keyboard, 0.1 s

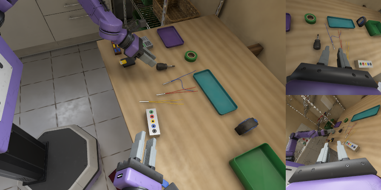R 19 447 145, 16 23 96, 76 59 -27, 26. L 53 558 520, 76 64 -13, 0 -20 -98, 28. Camera 676, 2 85 53, 100 -3 0

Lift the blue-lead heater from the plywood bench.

L> d5 f7 s6 i1 q3 j3
